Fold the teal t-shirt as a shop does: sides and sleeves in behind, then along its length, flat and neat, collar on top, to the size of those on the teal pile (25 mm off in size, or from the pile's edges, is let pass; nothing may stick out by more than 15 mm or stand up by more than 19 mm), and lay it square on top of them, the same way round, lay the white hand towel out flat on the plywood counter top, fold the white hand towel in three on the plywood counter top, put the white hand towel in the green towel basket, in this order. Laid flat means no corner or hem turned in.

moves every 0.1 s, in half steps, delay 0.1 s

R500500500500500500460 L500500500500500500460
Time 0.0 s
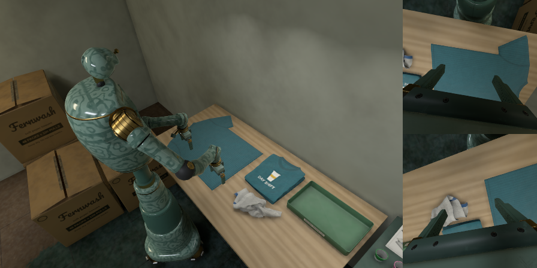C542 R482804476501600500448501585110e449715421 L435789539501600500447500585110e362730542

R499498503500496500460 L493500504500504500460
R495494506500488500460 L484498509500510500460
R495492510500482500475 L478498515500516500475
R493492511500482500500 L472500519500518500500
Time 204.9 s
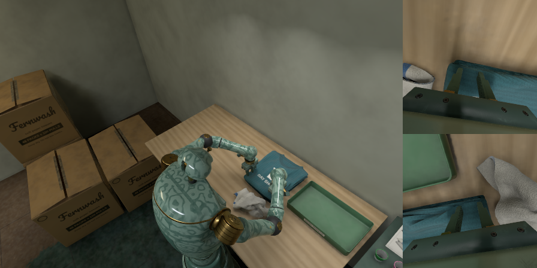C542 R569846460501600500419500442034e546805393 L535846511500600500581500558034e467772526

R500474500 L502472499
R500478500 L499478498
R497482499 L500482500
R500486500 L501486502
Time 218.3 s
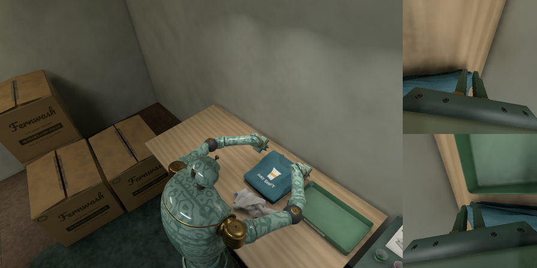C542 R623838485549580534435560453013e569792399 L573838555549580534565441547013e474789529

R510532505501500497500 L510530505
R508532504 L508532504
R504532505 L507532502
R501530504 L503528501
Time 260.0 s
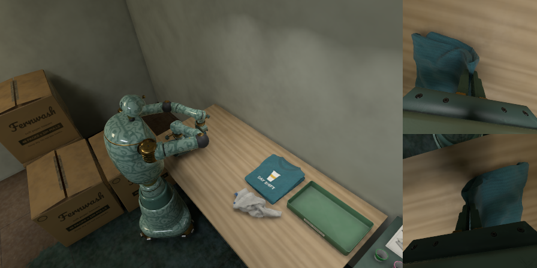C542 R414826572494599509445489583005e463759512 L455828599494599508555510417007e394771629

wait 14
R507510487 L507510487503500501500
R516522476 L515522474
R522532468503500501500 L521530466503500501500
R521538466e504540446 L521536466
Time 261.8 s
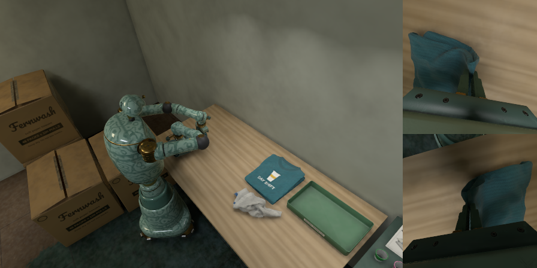C542 R417829568494599509445489583005e464763506 L457831596493599509555512417007e397773621

R520544469503500501500e500544448 L520544469503500501500
R516548472 L517548474504500501500
R514550477 L514548479501500497500
R510546484499500498500 L509546482
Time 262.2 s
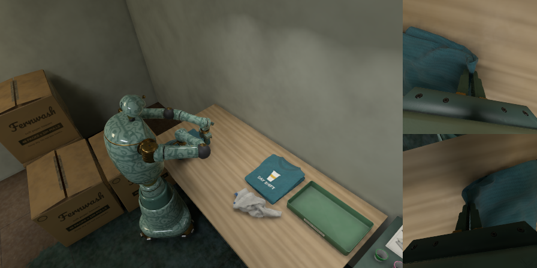C542 R421840562493599510445487582005e463772496 L461842589492599511555514418007e399777608

R507542489497500497500 L507540489497500497500
R504534492497500497500 L505532494497500497500
R501518497 L501518497
hold
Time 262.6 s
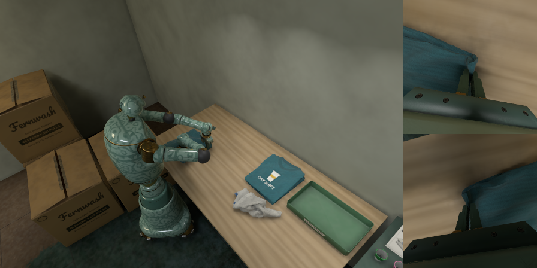C542 R422848560494599509444489582005e462776496 L463850587493599509556511418007e398780603

hold
L500498500
hold
R497498499500500500525 L499498498499500498523
hold
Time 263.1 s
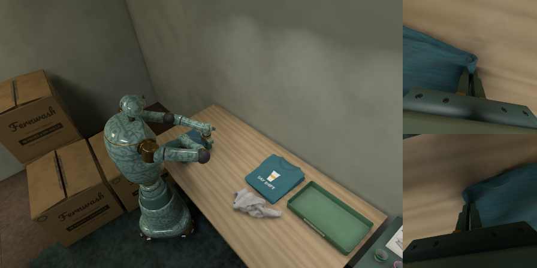C542 R422848560494599509444489582005e462776496 L463850587494599509556511418007e398780603

hold
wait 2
R500498500
hold
L500498500
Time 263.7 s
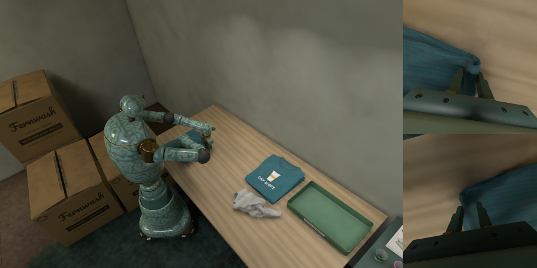C542 R422848560494599509444489582030e462776495 L463850587494599509556511418030e398780604

hold
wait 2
R500486500497500499516 L498482501498500501516
R498472501 L498466501497502499500
R497460503495500497500 L499454503495502497500
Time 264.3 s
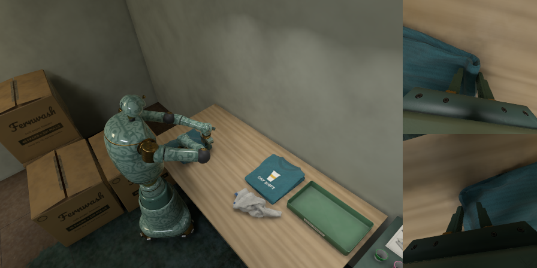C542 R423846560495600508444491583046e463773496 L463847587495600508556510418043e398779607

R497452505494500495500 L497444503495500497500
R495444510494500495500 L494436508495500497500
R488438516495500497500 L488434516493500498500
R475438535495500497500 L477436534493500498500
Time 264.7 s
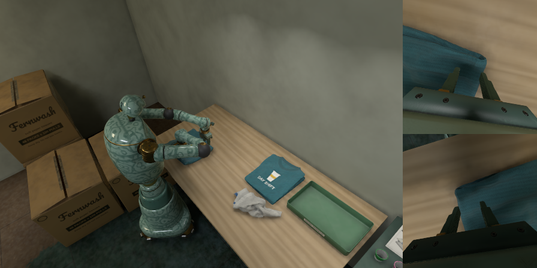C542 R422835561498600504444495583046e464763503 L462835588497600505555505417046e397775618

R465440550492500496500 L465442550495500497500e475474587
R461446556 L461448556495500497500
R465456549497500499500 L465458549496500499500
R479476527497500499500 L479476527
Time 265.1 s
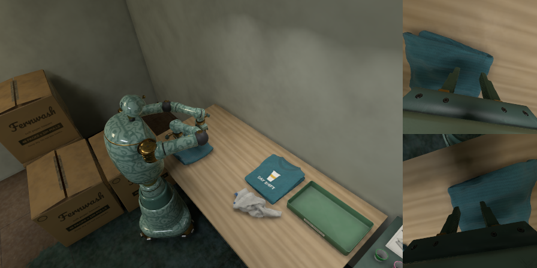C542 R414823572500600500444499583046e460753520 L455822599500600501555501417046e391770636

R494492508
hold
L499500498
hold
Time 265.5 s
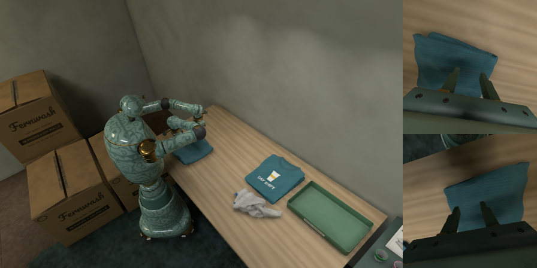C542 R413821574500600500444501583046e460752522 L453821601500600500555500417046e391769637

B500500501
B497502511
B493504528
B489507544
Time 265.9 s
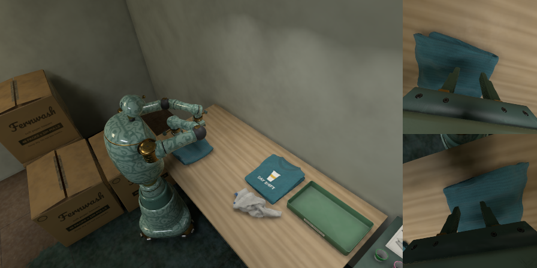C542 R412821576500600500442500582046e459752526 L451821603499600500557501418046e385769638

B487508552
B488507548
B491505535
B496502516
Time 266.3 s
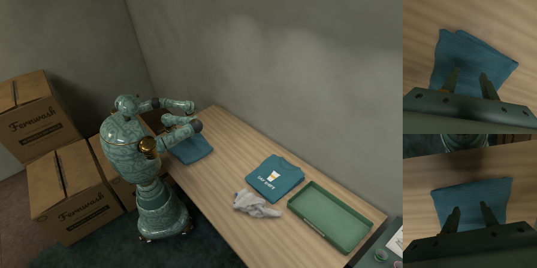C542 R398821585500600500431501572046e453752542 L433821619500600500569500427046e365769643

hold
L502500499
hold
hold
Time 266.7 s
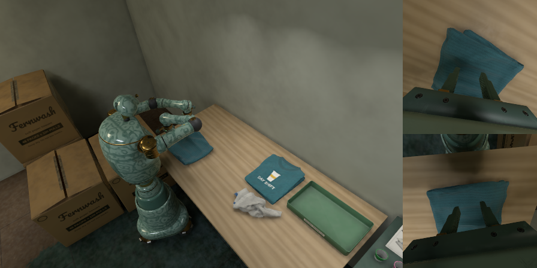C542 R398821586500600500430500572046e453752543 L432821620499600500570501428046e364769643

hold
hold
R493510513500502500496 L497508509500502500496
R485520526497506499500 L494518521497506499500
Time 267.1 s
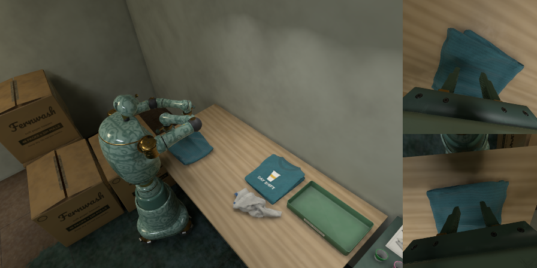C542 R397821586500600500430500572046e452752544 L432821620499600500569501428045e364770644

R479526534497508499500 L492526530497508497500
R478530538497508499500 L492530536497508497500
R476534543497508497500 L490536536497508499500
R473538548499510496500 L489538539497510497500
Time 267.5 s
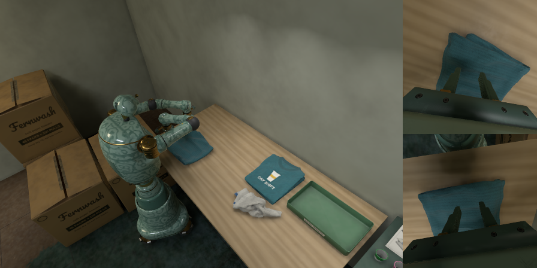C542 R393827594501600497435503576042e445756553 L431827627501600498565498424042e359775646

R472540553499510496500 L488540543497510497500
R472540553497510499500 L489540545497510497500
R472540551497510499500e451536538 L488540543497510497500
R474540550499510496500e450538534 L490538543497510497500
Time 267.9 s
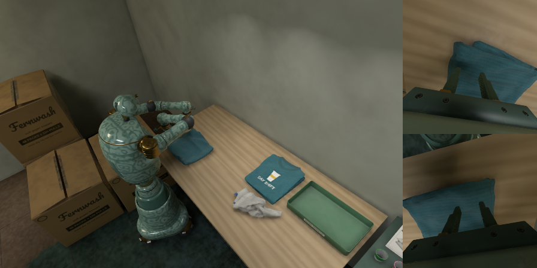C542 R387836606503600494441506580042e435763563 L428836637503600495559494419042e354781649

R474536546499510496500 L491534538497510497500
R477532541499508498500 L490532535497508497500
R482526535500506500500 L492526530497506497500
R484522528500506500500 L494522523499506498500
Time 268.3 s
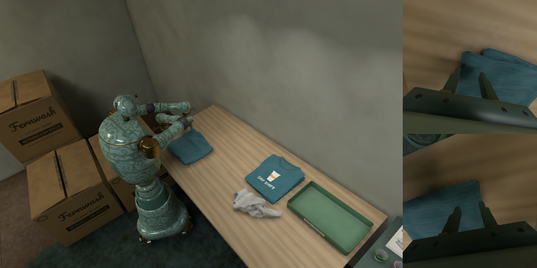C542 R382844616505600492446509584042e424769569 L426844645504600492553491416042e351785649

R490512516 L495512512
hold
hold
hold
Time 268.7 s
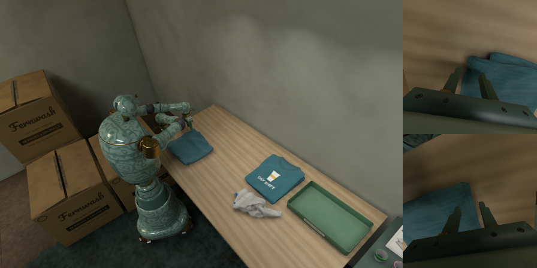C542 R380847619505600492448509585042e422771570 L426846648505600492551491415042e351786649

R502514499499500498497 L499512498500500500497
R501528497499500498497 L498528494
R501536496 L498536492
R503538495 L498538492499500498500
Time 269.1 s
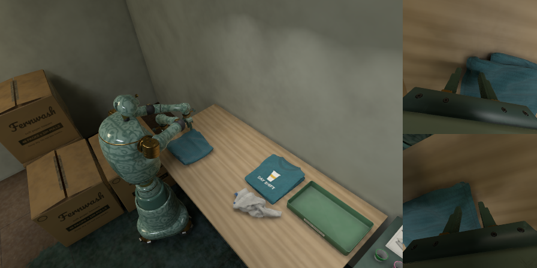C542 R381851618505599491448510585039e421774570 L426850647505600492551491415039e351788648

R501534497 L498534494
R499528498 L497528497
R499520498 L499520498
R499514498500502500500 L499514498
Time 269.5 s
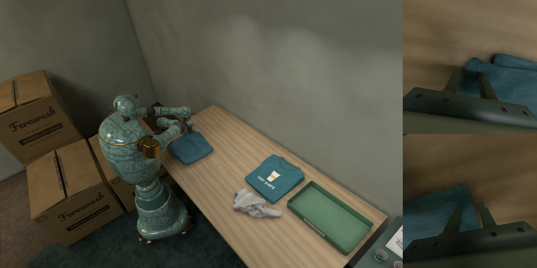C542 R381858618505599491448510585039e419778569 L425857646505599491551490415039e351791646

R500508500 L499508498
R500504500
L498504501
hold
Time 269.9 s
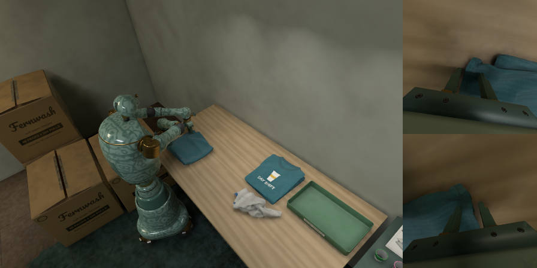C542 R381860618505599491449510585039e419779569 L425859646506599491551490415039e351791645

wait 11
R500502500500500500497 L499502498497500499497
R499502498 L499502498492500496500
R501502497499500498497 L499502498493500498497
R501502497 L499502498497500499497
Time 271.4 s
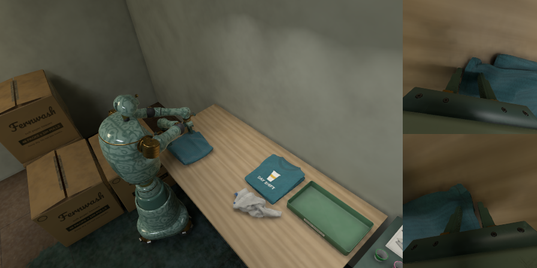C542 R381860617506599491449511585034e419779569 L426859646508599488551486415035e350792646

R501502497497500499497 L501502496497500499497
R503502495 L503502495496500499500
R503502495497500499497 L503502495495500497497
R503502495497500499500
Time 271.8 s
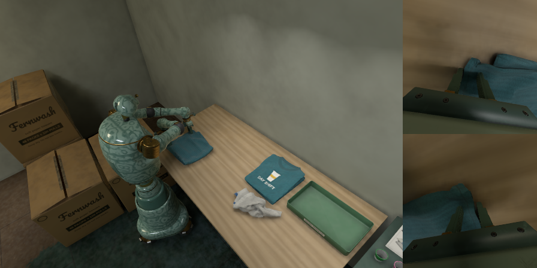C542 R382860617507599490449512585029e418779569 L426858646509599486551483416030e350792646

R503502495497500499497 L503504495495500497497
R503502495495500497500 L504504492495500497500
R503502495495500497497 L504504492495500497497
L504504492
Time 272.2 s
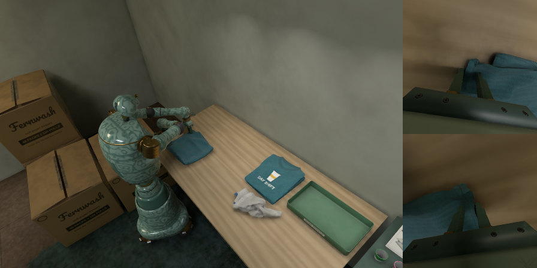C542 R382860616508599487449515585024e417779570 L426858645511598483551480416025e349793646

R503502495497500499497 L503504495497500499497
R505502494 L504504492
R503502495497500499497 L502502493500500500497
R505502494 L504502492
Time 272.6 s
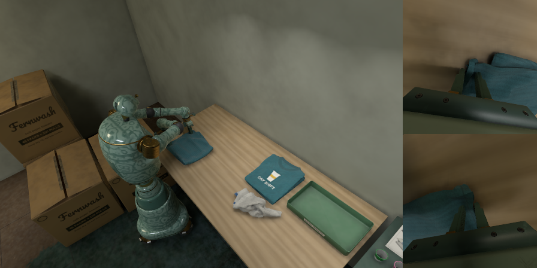C542 R382860616509599486449517585019e417778570 L426858644511598482551479416021e350793646

R503502495500500500497 L503502495500500500497
R503502495
R503500497500500500497 L501502497500500500497
R503500497 L501500496
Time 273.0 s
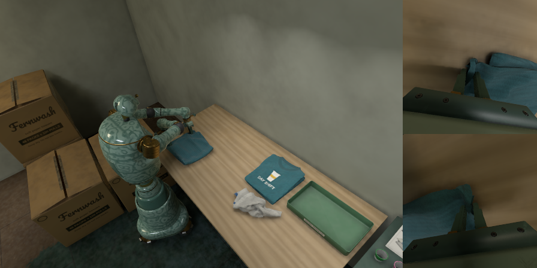C542 R383860615509599486449517585014e418778570 L427858643511598483551479416016e350793645

R501500497500500500497 L501500496500500500497
R501500497 L501500497
R503500495500500500497 L501500497500500500497
hold
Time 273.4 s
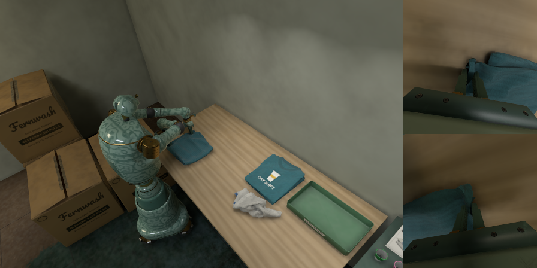C542 R383859614509599486449517584009e419778569 L427858643511598482551479416012e350793645

R501502497500500500497 L499502498500500500497
hold
hold
hold
R500500500500500500497 L500500500500502500497
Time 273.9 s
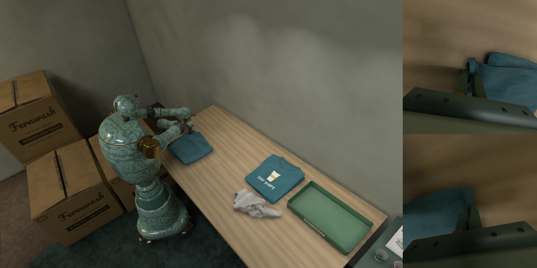C542 R384859614509599486449517584005e419778569 L428858643512598482551479417011e350793645

hold
L498502501501500502500
R498502501500500500506
hold
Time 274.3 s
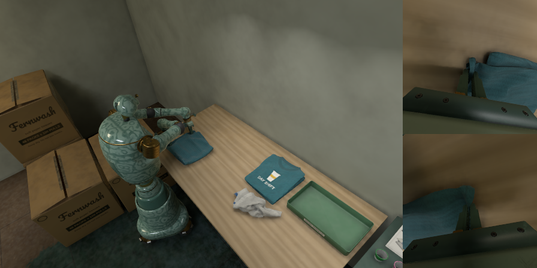C542 R384859614509598485449517584004e419778569 L428858642511598482550479416009e350793645

R500500500500500500506
hold
hold
R501492497 L501492497503500501500
R504482492 L504482492
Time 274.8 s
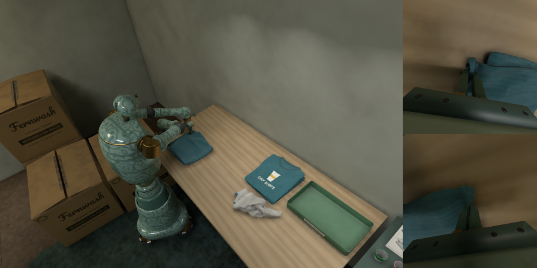C542 R384859614509598485449517584004e419778569 L428858642511598482551479416009e351793645

R505472490503500501500 L505472490505500503500
R505466488 L507466489505500503497
R507466487503500501500 L507464487505500503500
R507468487 L507466487505500503500
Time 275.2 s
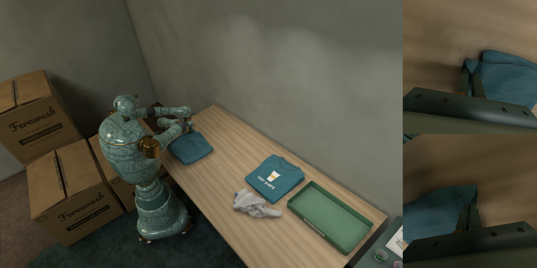C542 R385853612509599487449515585004e425773568 L429852640509598485551483416005e352790646

R507470489501500502500 L505470490503500503500
R506476492 L504476492503500501500
R502488493 L503486495503500501506
R499496498
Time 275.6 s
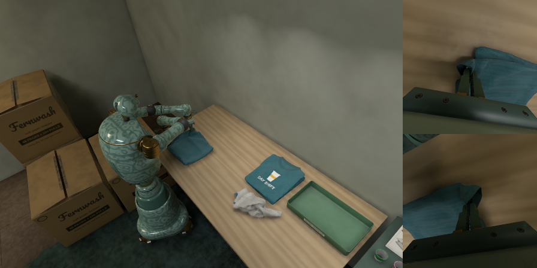C542 R386847610508599488449514585004e428769567 L430846638508599488551486415005e354787646

hold
hold
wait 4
R505482488503500501500 L506484492503498501500
R514466477505498503500 L511466482
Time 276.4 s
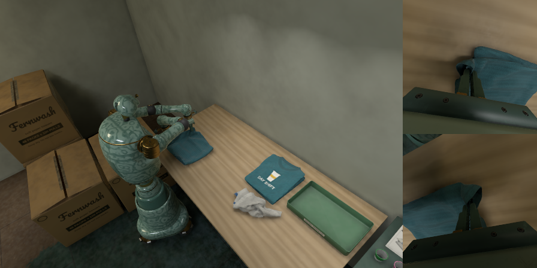C542 R386847610508599488449514585004e430768566 L430846638507599488552486415005e354786646

R522454468506496505500 L518452471505496503500
R525448465506496505500 L522448468508496504500
R526442461506496505500 L522442468508494506500
R527438458506494506500 L523440466506494506500
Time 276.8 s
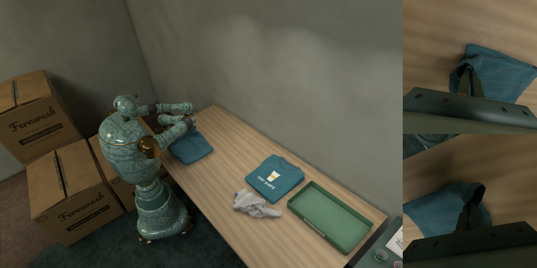C542 R391836603505600494446508584004e441759558 L434835632505600493554491416005e361780643

R527440460506494506500 L523440466506494506500e537452478
R526444463506496505500 L522444468508496504500
R522452468505496503500 L519452473508496504500
R515462474503496503500e523484466 L514464477
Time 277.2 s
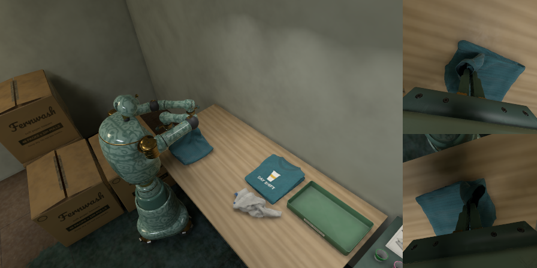C542 R397823594501600500443501582004e450751548 L439823625501600498558498418005e368771638

R509478487 L507480487503498501500
hold
hold
hold
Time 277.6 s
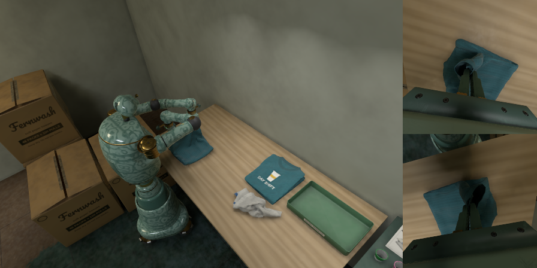C542 R398820592500600500441500581004e452751545 L441819623500600500559500419005e370769637

R499500498
hold
hold
hold
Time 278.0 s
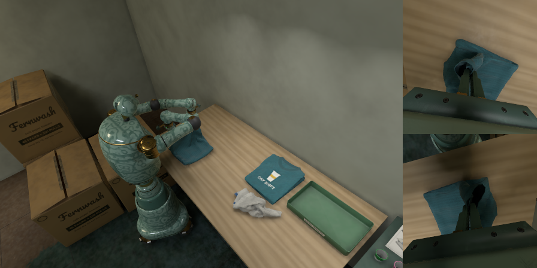C542 R398820592500600500441500581004e452751545 L441819623500600500559500419005e370769637

B500498500
B498493498
B497487496
B496481495
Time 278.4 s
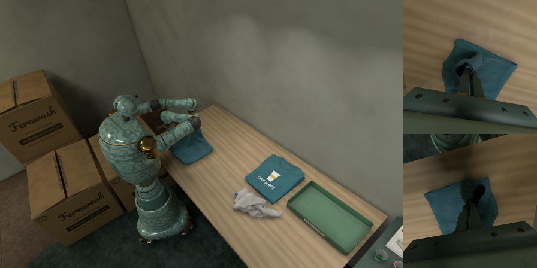C542 R400820589500600500442500581004e453751542 L442819620500600500558500419005e372769634

B494475493
B493469491
B492464490
B491460489
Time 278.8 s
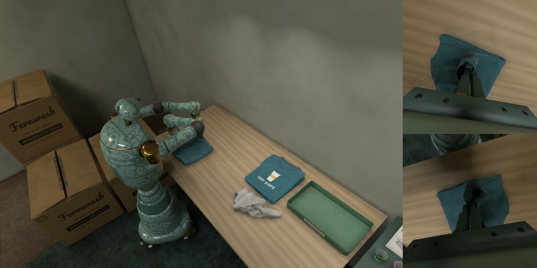C542 R408820575500600500444500583004e460751527 L451819605500600500556500417005e381769621

B489456488
B489453487
B488450487
B488448486
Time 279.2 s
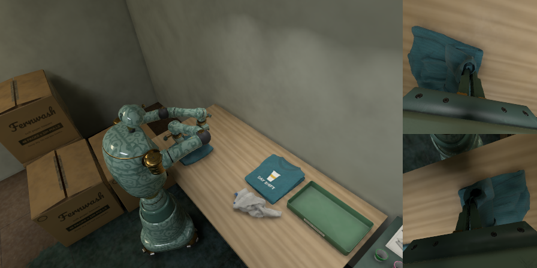C542 R419820554500600500447500585004e469751503 L463819581500600500553500415005e394769600

B488447485
B488447485
B487448486
B488449486
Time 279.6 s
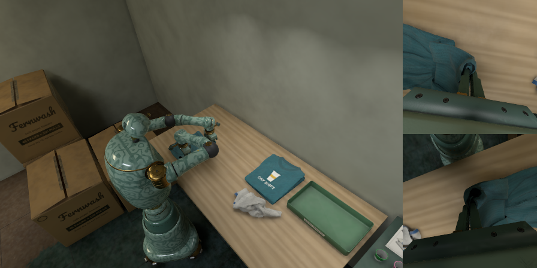C542 R431820528500600500451500587004e478751476 L477819554500600500549500413005e408769576

B488450486
B489453487
B490456488
B491460489
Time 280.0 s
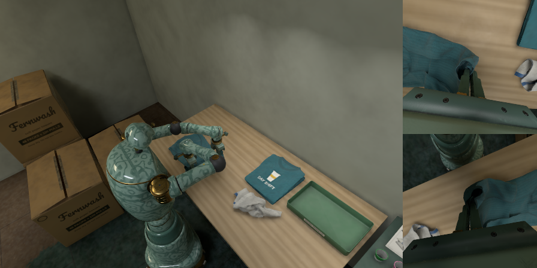C542 R441820505500600500455499589004e486751451 L487819529500600500546500411005e419769554

B492465490
L498498501 B493471492
B494476494
B496481495
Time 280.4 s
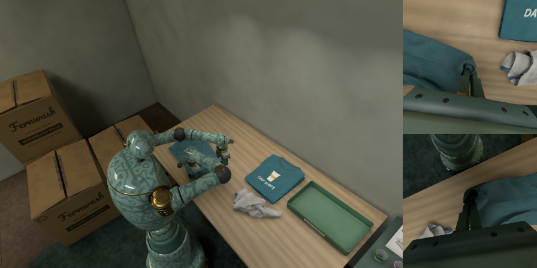C542 R446820490500600500457499590004e490751435 L493819513500600500543500410005e426769540

B497487496
hold
hold
hold
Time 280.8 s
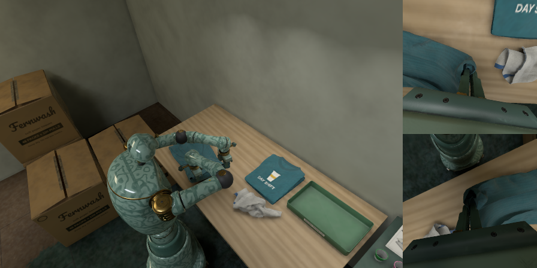C542 R448820487500600500458499591004e491751431 L495819509500600500543500410005e428769536

hold
hold
hold
hold
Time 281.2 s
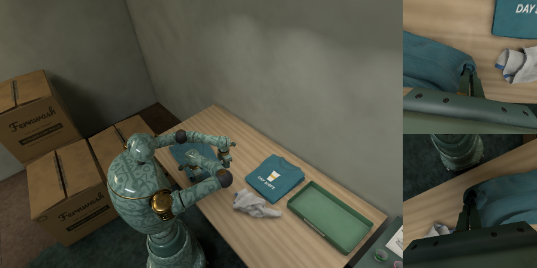C542 R448820487500600500458500591004e491751431 L495819509500600500543500410005e428769536

hold
hold
R497502499 L497502499
R494522500503500501500 L494522500503500501500
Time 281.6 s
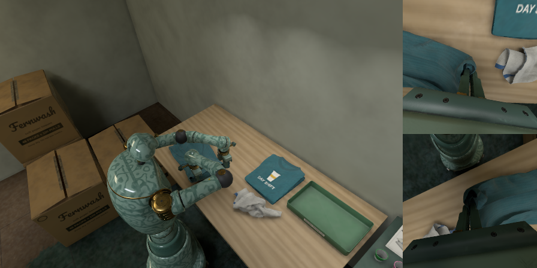C542 R447820487500600500458500591004e491751431 L495819509500600500543500410005e428769536

R489544499504498501500 L489544499505500503500
R487560498505498503500 L485560498505498503500
R484566496508498504500 L483566499505498503500
R485564498 L484564501507500502500
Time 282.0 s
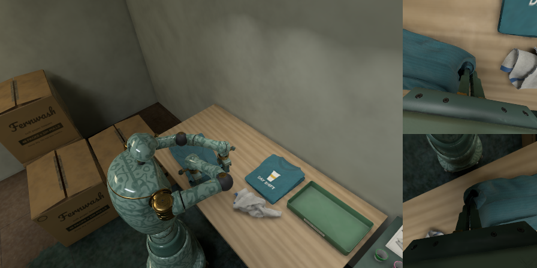C542 R445832487498600504456495590004e491761431 L492832509498600504544504410005e426775535

R487552498504500501500 L485552500
R491528499504500501500 L491528499503500501500
hold
R499500498
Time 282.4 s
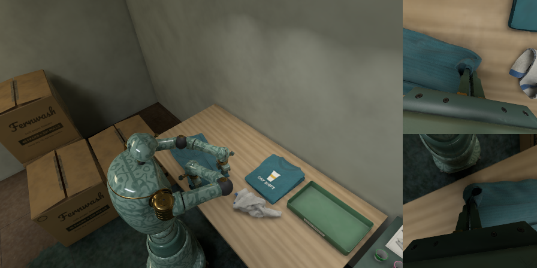C542 R443840486497600506456493590004e490767430 L490839509497600506543507410005e426779534

L498498501
hold
hold
hold
